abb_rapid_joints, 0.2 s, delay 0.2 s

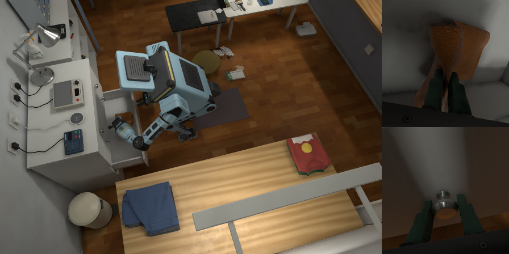R joints 36 37 -65 114 -61 -65 95, 404 -162 374, 91 0 -42, 0 -100 -1, 34. L joints 106 30 -89 90 80 -55 57, 560 46 437, 0 -44 -90, 0 -90 44, 9. Torso joints 116. Base. Camera 208 1154 2414, -10 -43 -90, -97 23 -1
T_ROB_R: MoveAbsJ [36.4,37.5,-64.9,113.9,-60.9,-64.7,94.6], vmax, fine, tool0;
T_ROB_R: g_MoveTo 34.2;
T_ROB_L: MoveAbsJ [106.4,29.5,-88.6,89.7,79.8,-54.9,56.7], vmax, fine, tool0;
T_ROB_L: g_MoveTo 9.3;
Set_torso [115.9];
Set_base [0.0,0.0,0.0];

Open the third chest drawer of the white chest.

T_ROB_R: MoveAbsJ [36.2,37.1,-64.9,114.3,-60.8,-65.4,94.1], vmax, fine, tool0;
T_ROB_R: g_MoveTo 0.2;
T_ROB_L: MoveAbsJ [105.9,30.9,-89.1,89.4,81.9,-52.3,54.0], vmax, fine, tool0;
T_ROB_L: g_MoveTo 5.1;
Set_torso [114.8];
Set_base [0.0,0.1,0.0];
